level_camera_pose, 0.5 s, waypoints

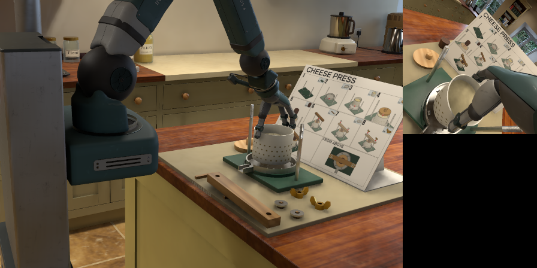R 219 395 1302, -1 100 0, 78 0 63, 96, tips 17 -14 122, 22 108 123, 4 105 124. Base. Camera 530, 1 30 95, 100 -4 0
R555599575499600500578500563096t500500500i500500500m500500500 B500500500

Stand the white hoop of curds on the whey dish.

R555601575499600500578500563090t497517502i500489503m500478500
